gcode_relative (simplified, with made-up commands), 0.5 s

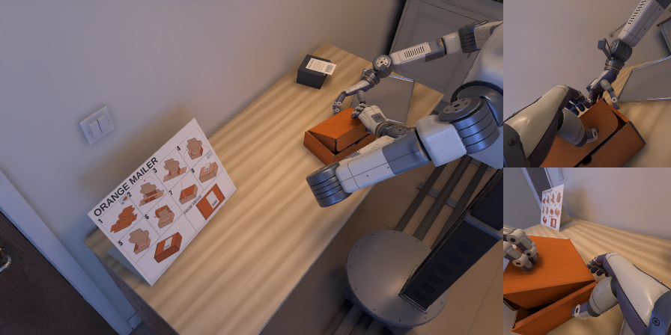R 455 -105 59, -38 62 -68, 83 55 4, 82, tips 15 -1 125, 21 96 125, 4 95 126, -12 96 122, -27 96 107. L 367 -38 126, 43 -31 -85, -74 42 -53, 42, tips 17 -19 124, 21 -76 125, 4 -78 125, -13 -75 121, -28 -76 109. Base. Camera 52 971 1103, 40 -48 -78, -77 -64 0

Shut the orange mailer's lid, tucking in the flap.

T1 G91 G1 X0.0 Y0.0 Z0.0 A0.0 B0.0 C0.0 S78.6
T1 M100 (index) 0.1 -1.4 0.2
T2 G91 G1 X-8.7 Y2.5 Z-18.2 A0.5 B-0.1 C-0.5 S40.8
T2 M100 (thumb) 1.1 1.2 -0.2
